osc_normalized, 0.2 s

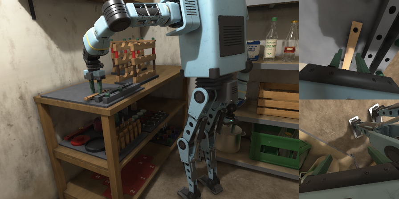R -26 -262 432, 6 13 -99, 31 94 14, 110. L 269 607 885, 0 0 -100, -91 -41 -1, 41. Base. Camera -734 999 1172, 76 -57 -32, -61 -79 -4

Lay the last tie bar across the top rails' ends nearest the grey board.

[0.000, 0.000, 0.000, 0.000, 0.000, 0.000, -1.00, 0.002, -0.001, -0.061, 0.000, 0.000, 0.000, 0.25, 0.000, 0.000, 0.000]
